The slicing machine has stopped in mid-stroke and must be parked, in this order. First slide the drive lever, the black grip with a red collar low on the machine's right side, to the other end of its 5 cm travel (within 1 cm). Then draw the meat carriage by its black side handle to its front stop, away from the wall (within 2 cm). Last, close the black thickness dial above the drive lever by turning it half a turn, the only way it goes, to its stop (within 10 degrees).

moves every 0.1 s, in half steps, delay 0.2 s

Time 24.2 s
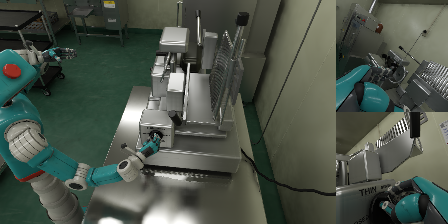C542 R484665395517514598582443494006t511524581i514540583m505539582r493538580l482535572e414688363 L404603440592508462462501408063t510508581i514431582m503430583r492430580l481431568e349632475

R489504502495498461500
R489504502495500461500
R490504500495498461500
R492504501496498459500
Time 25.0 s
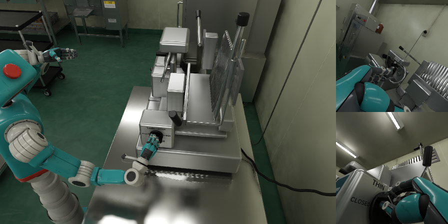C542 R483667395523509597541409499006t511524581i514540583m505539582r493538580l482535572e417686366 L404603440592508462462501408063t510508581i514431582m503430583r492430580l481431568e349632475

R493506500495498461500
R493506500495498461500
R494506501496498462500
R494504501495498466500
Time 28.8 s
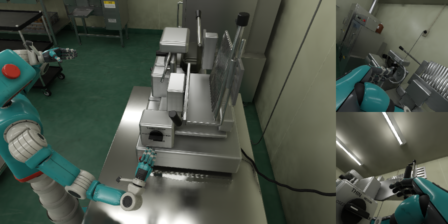C542 R480664372524508597526403501050t510501582i514561583m503561583r492561580l481562571e420684354 L404603440592508462462501408063t510508581i514431582m503430583r492430580l481431568e349632475

done
